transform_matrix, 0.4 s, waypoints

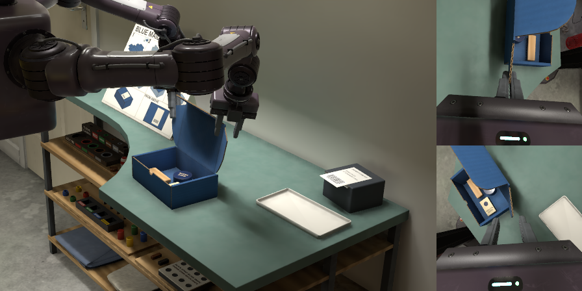R 548 -159 211, 8 41 -91, 87 -47 -13, 36. L 578 146 148, -21 -44 -87, -97 4 22, 2. Base. Camera -408 -1536 901, 51 76 -40, 83 -55 3
right matrix: 0.486 0.870 0.083 0.548 0.779 -0.475 0.409 -0.159 0.395 -0.134 -0.909 0.211; gripper: 0.036
left matrix: 0.064 -0.975 -0.214 0.578 -0.899 0.036 -0.435 0.146 0.432 0.221 -0.874 0.148; gripper: 0.002
base: 0.000 0.000 0.000

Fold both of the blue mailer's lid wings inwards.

right matrix: 0.554 0.832 0.031 0.550 0.766 -0.524 0.373 -0.142 0.327 -0.182 -0.927 0.157; gripper: 0.000
left matrix: 0.062 -0.975 -0.211 0.578 -0.901 0.036 -0.432 0.146 0.429 0.217 -0.877 0.148; gripper: 0.000
base: 0.000 0.000 0.001
